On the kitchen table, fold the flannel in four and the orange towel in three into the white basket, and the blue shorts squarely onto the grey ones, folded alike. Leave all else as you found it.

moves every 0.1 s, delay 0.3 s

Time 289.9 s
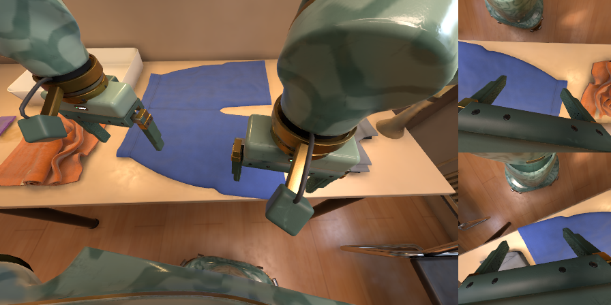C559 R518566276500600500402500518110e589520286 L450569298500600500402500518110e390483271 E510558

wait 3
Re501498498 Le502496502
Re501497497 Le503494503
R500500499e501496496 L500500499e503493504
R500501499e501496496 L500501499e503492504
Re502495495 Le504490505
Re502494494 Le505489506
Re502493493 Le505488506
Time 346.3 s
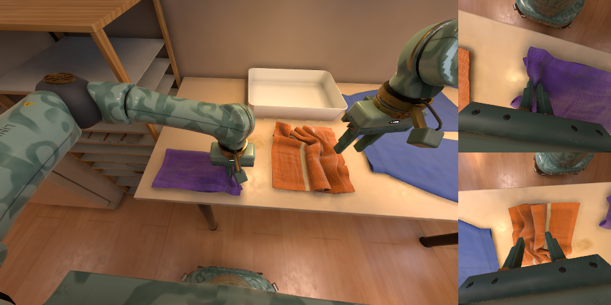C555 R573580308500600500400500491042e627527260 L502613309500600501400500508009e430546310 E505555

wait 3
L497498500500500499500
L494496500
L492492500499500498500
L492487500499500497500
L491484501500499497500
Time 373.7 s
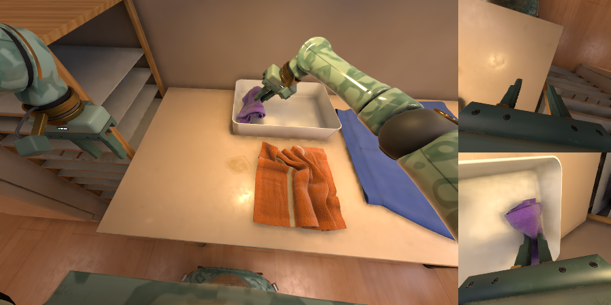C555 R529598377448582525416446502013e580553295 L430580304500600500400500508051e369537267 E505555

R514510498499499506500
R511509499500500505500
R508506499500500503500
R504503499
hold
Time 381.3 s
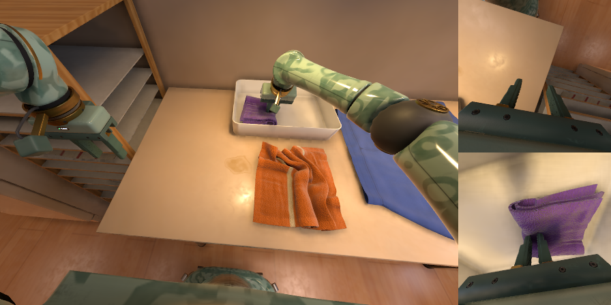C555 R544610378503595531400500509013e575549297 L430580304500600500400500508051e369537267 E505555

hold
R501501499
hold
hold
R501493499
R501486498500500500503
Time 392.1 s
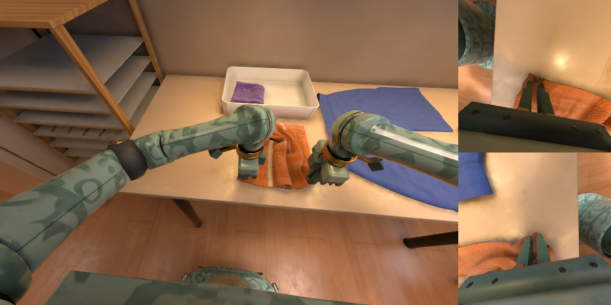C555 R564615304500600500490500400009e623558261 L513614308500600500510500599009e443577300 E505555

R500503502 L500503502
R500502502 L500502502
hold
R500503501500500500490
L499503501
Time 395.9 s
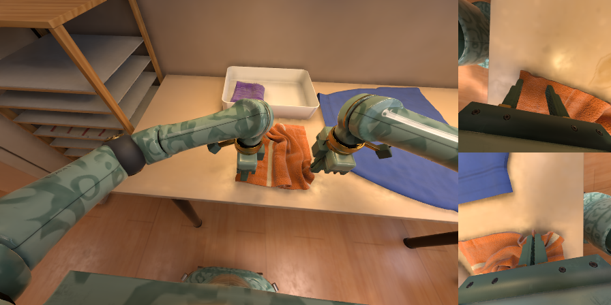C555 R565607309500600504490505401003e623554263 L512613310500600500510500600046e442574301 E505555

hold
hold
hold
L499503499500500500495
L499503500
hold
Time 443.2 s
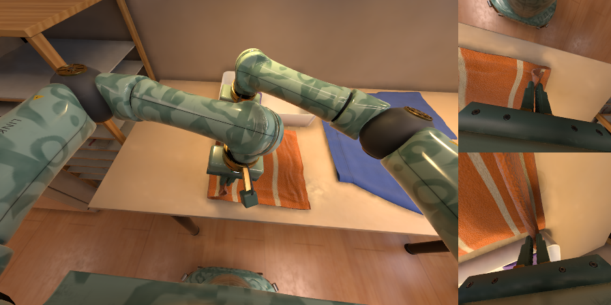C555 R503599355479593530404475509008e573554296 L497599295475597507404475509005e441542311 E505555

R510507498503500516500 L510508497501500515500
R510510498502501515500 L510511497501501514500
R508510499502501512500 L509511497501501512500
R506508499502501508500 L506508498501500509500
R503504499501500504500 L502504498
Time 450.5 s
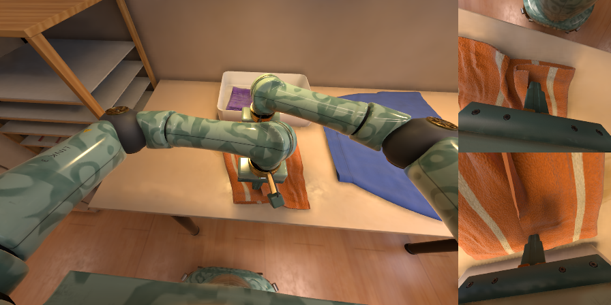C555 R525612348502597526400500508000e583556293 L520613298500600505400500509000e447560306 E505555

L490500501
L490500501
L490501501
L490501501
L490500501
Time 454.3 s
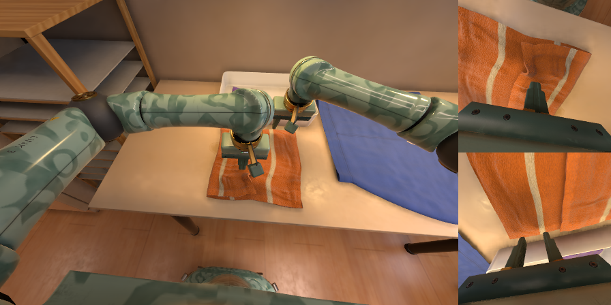C555 R547603348502597525400500508035e600550286 L511605310500600505400499509000e438554309 E505555

R506503500 L505509495
L502504487
L500502480
L499501476
L499500474e500502500
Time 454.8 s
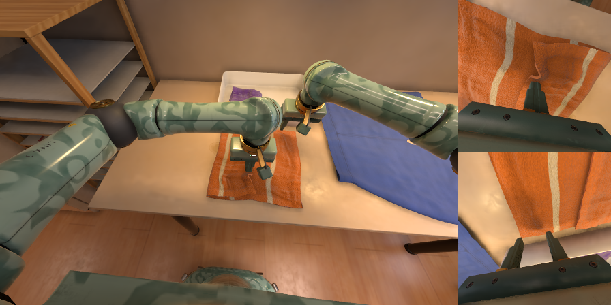C555 R555605348502597525400500508046e605552283 L516610311500600505400500509000e443558308 E505555

L499499474e502502500
L499499474
L499498475
L500498477500500500510
L501497484499500500508
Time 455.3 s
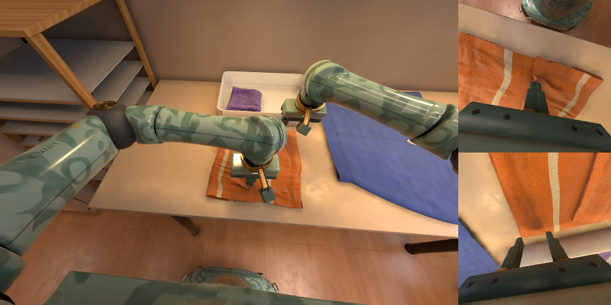C555 R555605348502597525400500508046e605552283 L515611298501600506400500509000e443558308 E505555

L503495492499500500513
L506489497
L509483499500500500506
L510482500
L508486501e508492500
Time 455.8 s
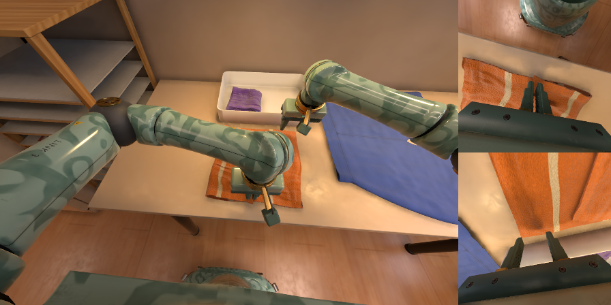C555 R555605348502597525400500508046e605552283 L515610289501600505400500509014e445556308 E505555

L504492501
hold
hold
hold
R494499499501500500496 L499500499500500500497
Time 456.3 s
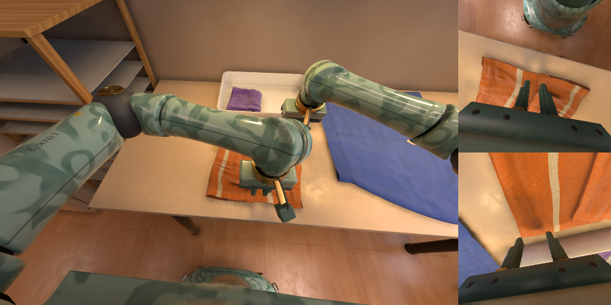C555 R555605348502597525400500508046e605552283 L519603289500600505400500509020e450551309 E505555

R488499499501500500487 L497500500500500500493
R481499498 L494501501
R476499498500500500492 L493501501500500500497
R474500498 L493502500
R474500498500500500491 L493504500
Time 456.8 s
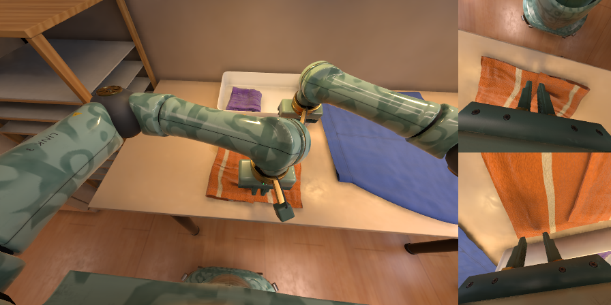C555 R551605348502597526400500508033e603552284 L518603290500600505400500509013e449551309 E505555

R476500497 L494505501
R476500497500500500493 L494505501500500500491
R477500498 L494505500
R478501498 L493506500
R479506497 L494508500
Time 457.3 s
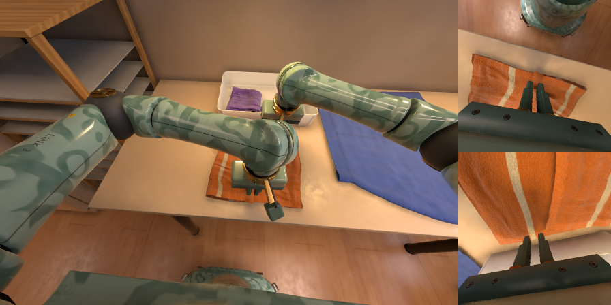C555 R538605347502597526400500508008e595552289 L515605290501600505400500509000e445552309 E505555

R480511497500500500492 L495510499
R484512498 L496510499
R489509499 L497508500
R494504499 L498504500
R498501499
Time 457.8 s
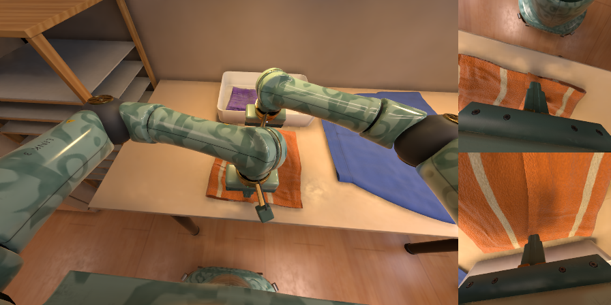C555 R527609346502597526400500508000e587553292 L512609290501600505400500509000e442555308 E505555

hold
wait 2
L500501499
L500503499
L500503500
L500503500
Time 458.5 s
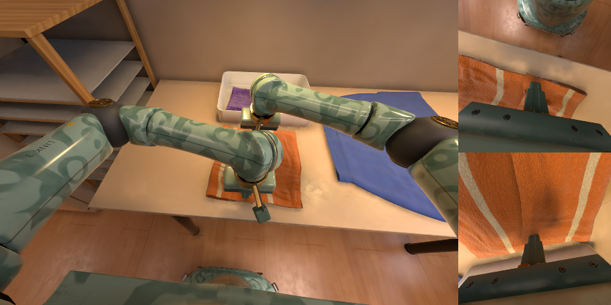C555 R524611346502597526400500508000e584555293 L511611291501600505400500509000e441557308 E505555

L500503500
L500503499
L500503499
L500503499
hold
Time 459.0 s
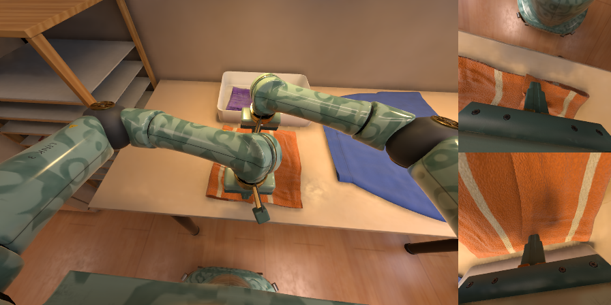C555 R524611346502597526400500508000e584555293 L511613291501600505400500509000e441558308 E505555

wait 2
R500500500 L500503500
hold
R500501500
hold
R500501499
hold
R500501500
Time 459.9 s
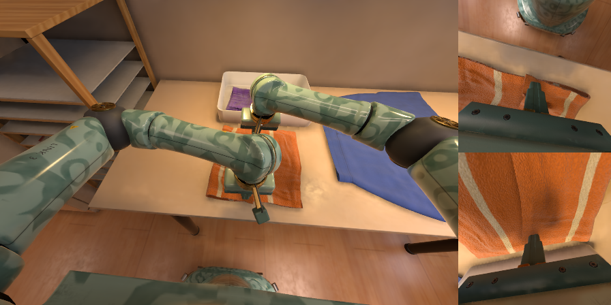C555 R525611346502596526400500508000e584555293 L511614291501600505400500509000e441559308 E505555

hold
R500501500
hold
hold
hold
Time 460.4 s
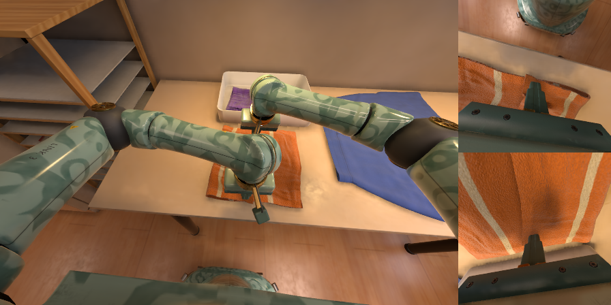C555 R524612346502596526400500508000e584556293 L511614291501600505400500509000e441559308 E505555

R500500501
R498500503
R497501505
R497501505
R497501505
R497500505
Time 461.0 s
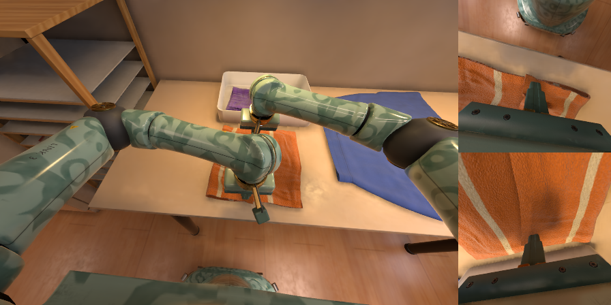C555 R524612347502597526400500508000e583556293 L511614291501600505400500509000e441559308 E505555

R497500505
R496500505
R496501505
R497501506
R497501505
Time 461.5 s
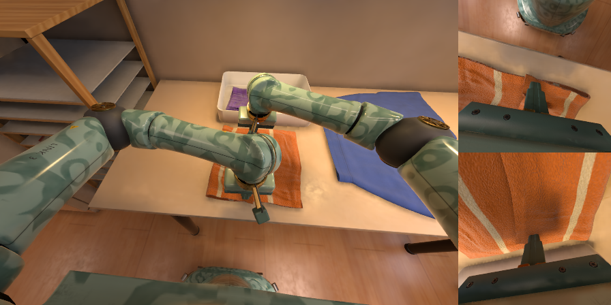C555 R522613350502597526400500508000e581556294 L511614291501600505400500509000e441559308 E505555

R497501505
R498501504
hold
hold
hold
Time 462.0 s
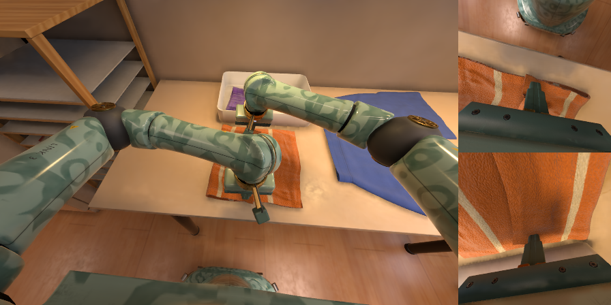C555 R521613353502597526400500508000e577556295 L511614291501600505400500509000e441559308 E505555

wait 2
R499501501
R498501503
R497500504
R496500504
R496501503
R497501504
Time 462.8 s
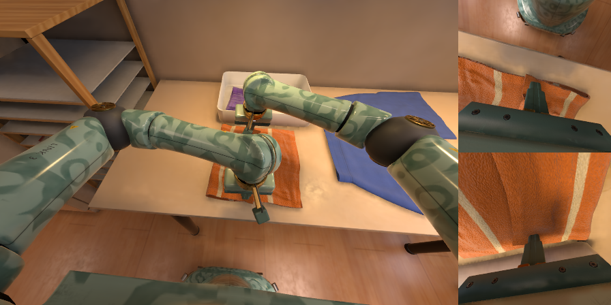C555 R520614354502597526400500508000e576556295 L511614291501600505400500509000e441559308 E505555

R497500504
R496500504
R497501503
hold
hold
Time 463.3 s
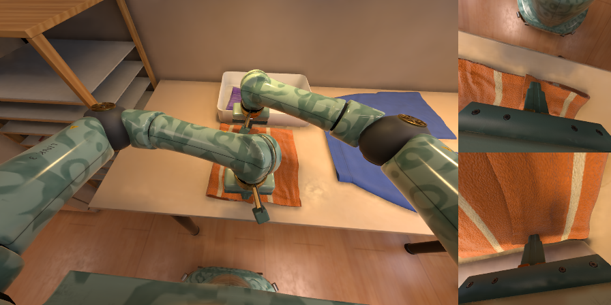C555 R518614356502597526400500508000e573556296 L511614291501600505400500509000e441559308 E505555

hold
R500494499 L500496499
R500487498 L501489499
R502482497 L503484499
R504481496500500500512 L504482498500500500512
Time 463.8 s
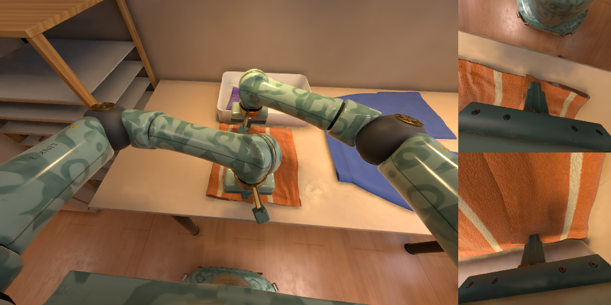C555 R518613356502597526400500508000e572556296 L511613291501600505400500509000e441559308 E505555

R510484495 L508485499
R516489495499500500522 L513489500500500500522
R523493495 L518492499e518497500
R528494495500500500510 L521494499500500500510e521499498
R531496495 L524496498e523499497
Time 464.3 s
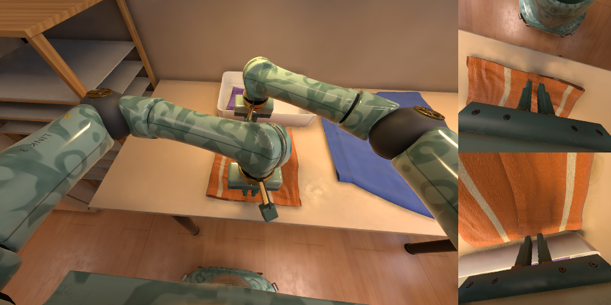C555 R521605354502597526400500508022e576552296 L514606290500600505400500509022e444552309 E505555

R531497495500500500505 L524497498500500500505
R529499495 L523499499
R527500496 L522500499
R525503496 L521502498
R525505496500500500504 L521504498500500499504
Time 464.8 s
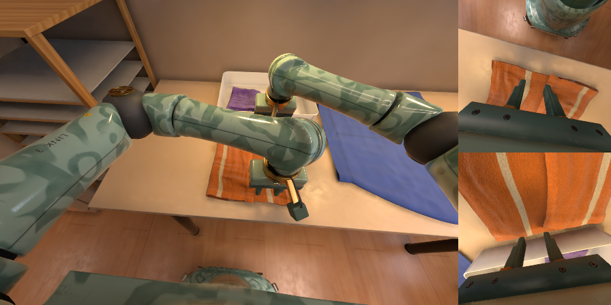C555 R536603352502597526400500508037e589551292 L526603290500600505400499509037e455551308 E505555

R525507496 L521506499e518509492
R524509496 L521507499
R520508497 L517507498
R514506497 L512505498
R507503498 L506503499
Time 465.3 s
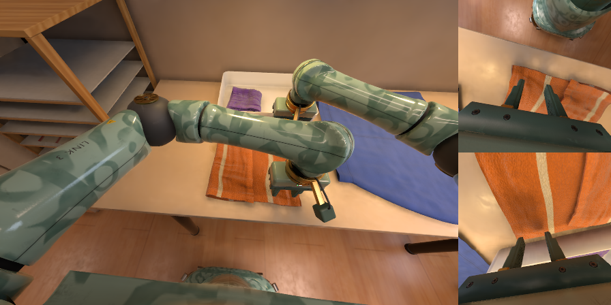C555 R550605350501597526400499508041e600553286 L538606289500600505400500508041e465552304 E505555

hold
R500499500
hold
L500500500
R499503501 L501503501501500501500
R498507502501500501500 L503506502501501502500
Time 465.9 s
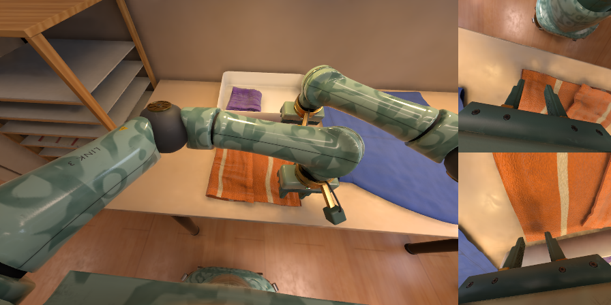C555 R555608349502597525400499508041e604554283 L542608289501600505400500508041e471554302 E505555

R498509502501501502500 L504507503500501503500
R498508502 L503507503500500503500
R499504501500500501500
R499501500 L500501500
hold
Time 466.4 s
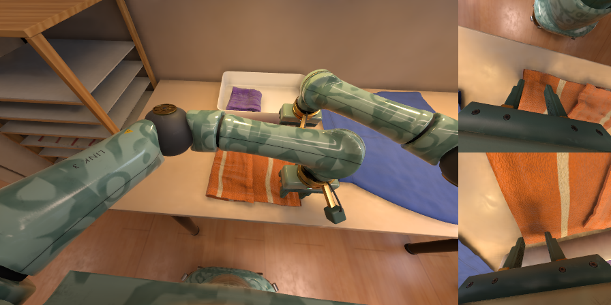C555 R554611350500597526400498509041e604556282 L543610290497600505400497509041e473555301 E505555

hold
R499501500 L500501499
R499504500 L500504499
R500507499 L500507500
R500508499 L500507500
R500507500 L500506499
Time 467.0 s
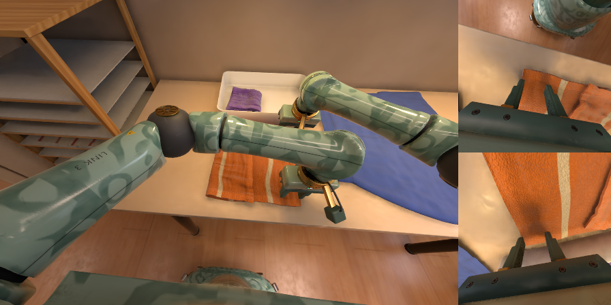C555 R554612350500597526400497509041e603557282 L544611290497600506400496509041e474555300 E505555

R500506500 L500505499
L500505500
R500505500
hold
hold
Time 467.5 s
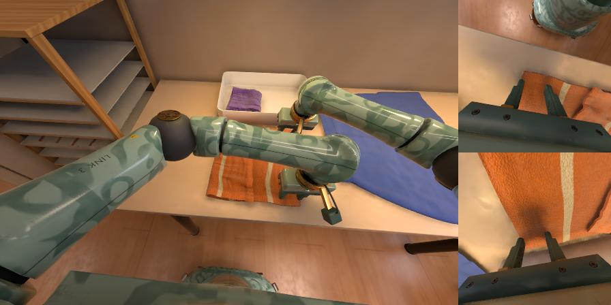C555 R554615350500596526400498509041e603558283 L544614291497600506400496509041e474557300 E505555

R500504500500500501495 L499504500500500500495
R499504500
R498504500500500501496 L498503500500500501494
R497504500 L497503500
R497504500500500501495 L497504500500500501496
R497504500 L496503500
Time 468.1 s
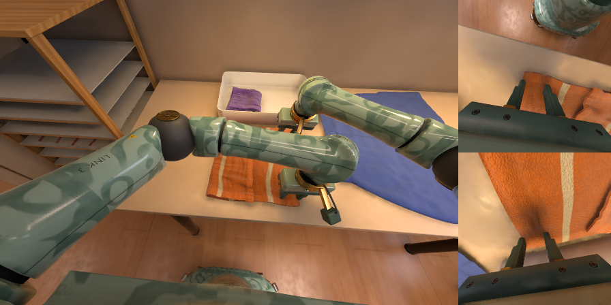C555 R554615350500596527400498509036e603558283 L544614291498600506400497509036e473557300 E505555

R497503499499500501496 L496503501500500500496
R497504500
R497504500500500501496 L497504501500500501495
R497504500 L497504501
R497504500500500500495 L497503501500500501496
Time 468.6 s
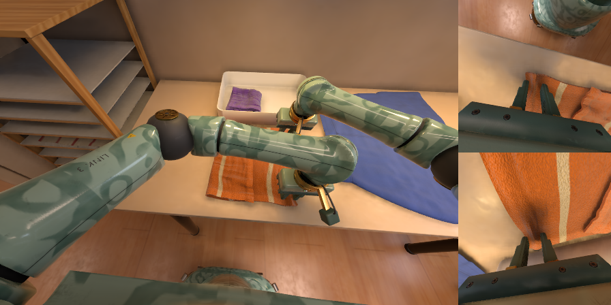C555 R553615350500596527400498509024e602558283 L543614290498600506400497509024e472557300 E505555

L496504501
R497504500499500501496 L496504501500500500496
hold
R497504500500500500494 L497503500500500501494
R496504500500500500494 L496503500500500501494
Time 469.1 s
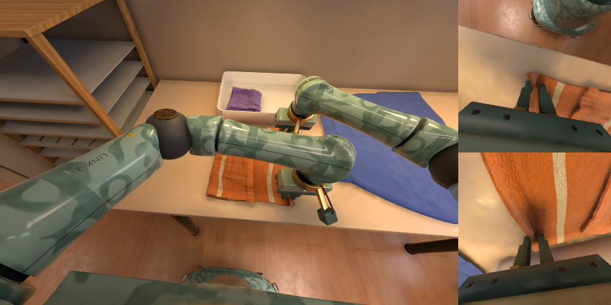C555 R552615351500596527400498509016e602558283 L542614291497600506400497509016e472557301 E505555

L497504501
hold
hold
R498504499500500501490 L498504501
hold
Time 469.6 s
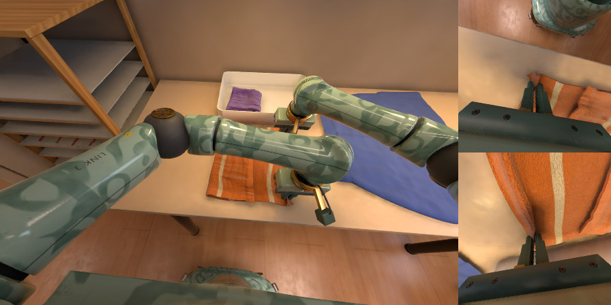C555 R551615351500596527400498509006e601558284 L541614291497600506401497510006e471557301 E505555

L498503501
R499504500499500500500
hold
hold
R498500499 L497500501499499499500
R497496499500500499500 L496495501
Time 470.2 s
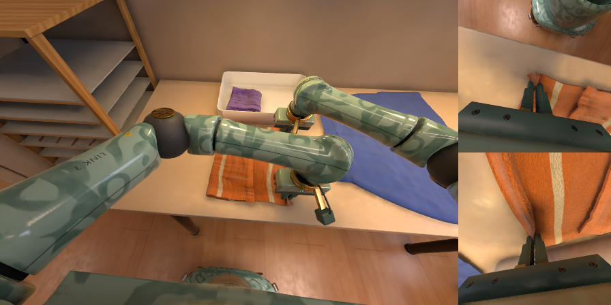C555 R551615351500596527400497509004e601558284 L541614291497600506401497510006e471557301 E505555

R495490500499500497500 L495489502500499497500
R493484500499500496500 L495485501500500496500
R493482500499500496500 L493484501499500496500
R492483499499500496500 L492484501499500496500
R491484500500500495500 L491484502499499495500
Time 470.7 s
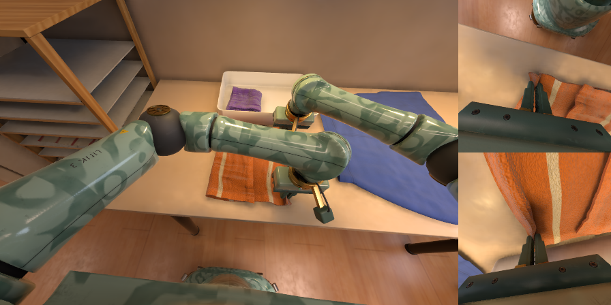C555 R550612350502597526400499509004e600557285 L540612291500600506400499509006e468556302 E505555

R490485500500500494500 L491485501499499494500
R489486500500500494500 L490485501500500494500
R488486500500500494500 L489486502500500494500
R488487501500500493500 L488486502500500494500
R487487501500500493500 L487487501499500494500e478503503
